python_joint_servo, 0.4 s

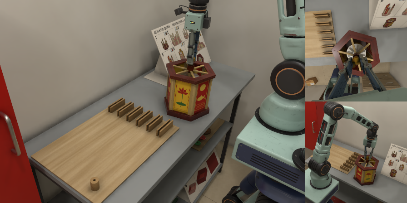R joints 7 15 -15 111 5 55 142, 428 -147 1062, -1 0 -100, 23 -97 -1, 26. Torso joints 406. Base. Camera -48 745 1501, 50 -67 -55, -79 -61 4
arm.servo_j([0.131, 0.265, -0.258, 1.942, 0.083, 0.955, 2.476])
arm.gripper.move(0.026)
torso.move(0.406)
base.move(0.000, 0.000, 0.000)

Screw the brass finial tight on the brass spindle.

arm.servo_j([0.060, 0.278, -0.345, 1.936, 0.118, 0.961, 2.962])
arm.gripper.move(0.020)
